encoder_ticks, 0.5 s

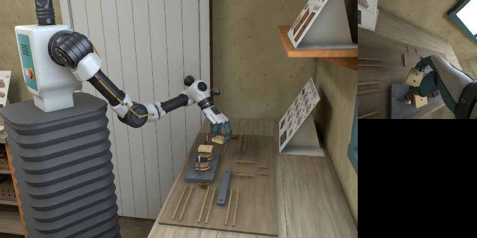R joints 31 1 67 -35 -92 80, 533 -342 917, 0 1 -100, 11 -99 -1, 51, tips 15 13 124, 24 80 125, 6 80 125, -10 42 56, -22 42 51. Torso joints 440. Base. Camera -448 -1347 1486, 57 75 -32, 79 -62 -4
2402,2061,2812,1645,997,2956,51,15,13,124,24,80,125,6,80,125,-10,42,56,-22,42,51,440,0,0,2048

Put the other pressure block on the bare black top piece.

2402,2059,2813,1642,996,2955,37,16,28,122,24,72,125,6,71,124,-10,42,56,-21,42,51,440,0,4,2032
